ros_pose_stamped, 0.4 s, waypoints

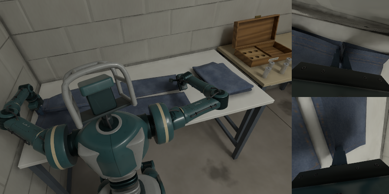R 526 -494 818, 61 1 -80, 80 0 61, 0. L 547 480 819, 0 -1 -100, 100 0 0, 7. Base. Camera -443 -70 1673, 73 -13 -67, -24 -97 -7
right_pose: {position: {x: 0.5263, y: -0.4939, z: 0.8175}, orientation: {x: 0.670, y: 0.670, z: 0.229, w: 0.223}}
right_gripper: {position: 0.0000}
left_pose: {position: {x: 0.5469, y: 0.4799, z: 0.8192}, orientation: {x: 0.707, y: 0.707, z: -0.007, w: 0.004}}
left_gripper: {position: 0.0074}
base: {forward: 0.0000, left: 0.0000, turn_left: 0.000}

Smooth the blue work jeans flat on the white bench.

right_pose: {position: {x: 0.5057, y: -0.4949, z: 0.8126}, orientation: {x: 0.671, y: 0.672, z: 0.224, w: 0.219}}
left_pose: {position: {x: 0.5474, y: 0.4808, z: 0.8176}, orientation: {x: 0.706, y: 0.708, z: -0.006, w: 0.003}}
left_gripper: {position: 0.0056}
base: {forward: -0.0002, left: -0.0001, turn_left: 0.000}
